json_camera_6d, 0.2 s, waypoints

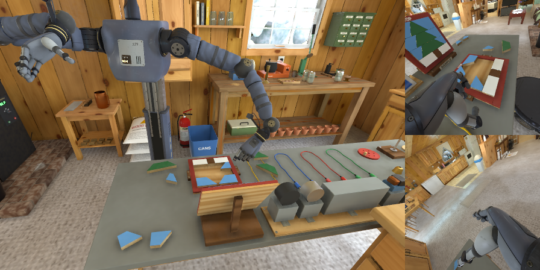R -444 -199 547, 59 77 -26, -78 44 -45, 96, tips 15 -12 123, 21 106 124, 4 106 125, -13 107 122, -28 104 102. L 174 108 944, -37 63 68, 59 -40 70, 30, tips 16 -16 107, 16 -79 108, 6 -43 74, -10 -40 65, -22 -39 58. Base. Camera 1428, 2 -86 -51
{"right": {"position": [-0.444, -0.199, 0.547], "rotation": [0.231, -0.463, -0.856, -0.775, 0.444, -0.449], "gripper": 0.096, "thumb": [0.015, -0.012, 0.123], "index": [0.021, 0.106, 0.124], "middle": [0.004, 0.106, 0.125], "ring": [-0.013, 0.107, 0.122], "little": [-0.028, 0.104, 0.102]}, "left": {"position": [0.174, 0.108, 0.944], "rotation": [-0.714, -0.663, 0.226, 0.594, -0.403, 0.696], "gripper": 0.030, "thumb": [0.016, -0.016, 0.107], "index": [0.016, -0.079, 0.108], "middle": [0.006, -0.043, 0.074], "ring": [-0.010, -0.040, 0.065], "little": [-0.022, -0.039, 0.058]}, "base": [0.000, 0.000, 0.000]}

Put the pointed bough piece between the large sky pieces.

{"right": {"position": [-0.444, -0.199, 0.547], "rotation": [0.231, -0.464, -0.855, -0.775, 0.444, -0.450], "gripper": 0.096, "thumb": [0.015, -0.012, 0.123], "index": [0.021, 0.106, 0.124], "middle": [0.004, 0.106, 0.125], "ring": [-0.013, 0.107, 0.122], "little": [-0.028, 0.104, 0.102]}, "left": {"position": [0.194, 0.102, 0.954], "rotation": [-0.495, -0.767, 0.409, 0.828, -0.274, 0.488], "gripper": 0.031, "thumb": [0.016, -0.016, 0.108], "index": [0.016, -0.079, 0.108], "middle": [0.006, -0.044, 0.073], "ring": [-0.010, -0.040, 0.066], "little": [-0.021, -0.039, 0.060]}, "base": [0.000, 0.000, 0.000]}
